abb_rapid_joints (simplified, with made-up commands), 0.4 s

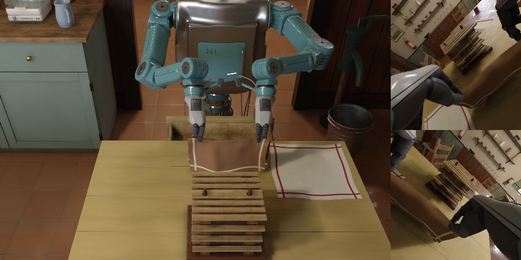R joints 76 10 -42 79 25 -94 38, 662 -99 951, 0 0 -100, 100 0 0, 0, tips 16 40 123, 18 54 124, 6 45 63. L joints 96 21 -78 78 53 -78 56, 663 95 951, 0 0 -100, -100 0 0, 0, tips 15 -38 125, 16 -52 126, 6 -45 63. Torso joints 228. Base. Camera 1661 -116 1779, -78 0 -62, 0 100 0
T_ROB_R: MoveAbsJ [75.6,10.0,-41.6,78.8,24.8,-93.9,37.8], v10, fine, tool0;
T_ROB_R: g_MoveTo 0.0;
T_ROB_R: Set_thumb [16.2,40.4,123.3];
T_ROB_R: Set_index [18.2,54.0,124.1];
T_ROB_R: Set_middle [6.3,45.3,62.6];
T_ROB_L: MoveAbsJ [96.4,21.1,-77.9,78.0,52.9,-78.1,56.5], v10, fine, tool0;
T_ROB_L: g_MoveTo 0.0;
T_ROB_L: Set_thumb [14.6,-38.0,125.2];
T_ROB_L: Set_index [16.5,-51.8,125.7];
T_ROB_L: Set_middle [6.4,-44.8,62.8];
Set_torso [228.3];
Set_base [0.0,0.0,0.0];

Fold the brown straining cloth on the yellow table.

T_ROB_R: MoveAbsJ [75.6,10.0,-41.6,78.9,24.8,-93.9,37.8], v10, fine, tool0;
T_ROB_R: Set_thumb [17.3,55.4,117.2];
T_ROB_R: Set_index [19.0,40.7,118.5];
T_ROB_R: Set_middle [6.3,44.6,62.7];
T_ROB_L: g_MoveTo 0.1;
T_ROB_L: Set_thumb [17.1,-59.1,116.9];
T_ROB_L: Set_index [20.1,-31.3,116.6];
T_ROB_L: Set_middle [6.4,-44.8,62.7];
